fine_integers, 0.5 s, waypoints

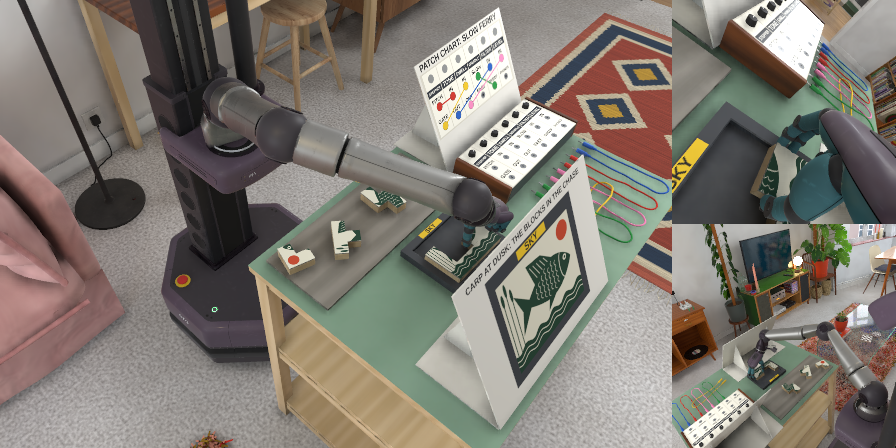R 659 164 788, -1 2 -100, 2 100 2, 55, tips 15 11 124, 24 81 125, 6 81 125, -10 43 56, -22 41 51. Base. Camera 955 -614 1725, -43 48 -76, 74 68 1
65924,16448,78806,-292,-31310,-241,5473,1516,1128,12447,2358,8096,12527,616,8107,12527,-1049,4314,5612,-2191,4148,5070,0,0,0

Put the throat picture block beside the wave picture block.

65939,16460,78781,-295,-31310,-281,6623,1515,522,12445,2378,8690,12519,620,8702,12537,-1025,4298,5598,-2116,4067,5113,-14,1,-1
